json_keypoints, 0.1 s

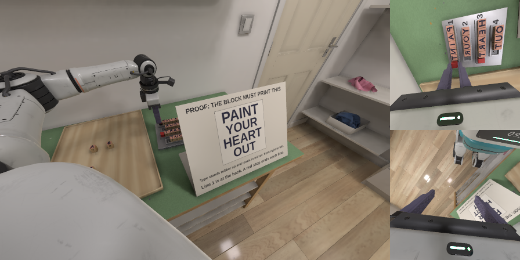R 342 -146 378, 0 0 -100, 0 100 0, 128. L 470 486 60, 8 10 -99, -62 -78 -13, 19. Base. Head 34 43. Camera 139 46 464, 61 41 -68, 56 -83 0
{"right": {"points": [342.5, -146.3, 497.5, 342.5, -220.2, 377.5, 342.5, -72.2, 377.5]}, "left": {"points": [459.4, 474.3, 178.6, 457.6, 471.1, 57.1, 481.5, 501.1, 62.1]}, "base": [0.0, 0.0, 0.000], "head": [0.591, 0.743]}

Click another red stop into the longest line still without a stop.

{"right": {"points": [342.6, -146.2, 497.4, 342.7, -220.2, 377.4, 342.6, -72.2, 377.4]}, "left": {"points": [457.0, 469.7, 169.9, 463.6, 477.2, 49.9, 475.9, 492.6, 53.2]}, "head": [0.588, 0.742]}
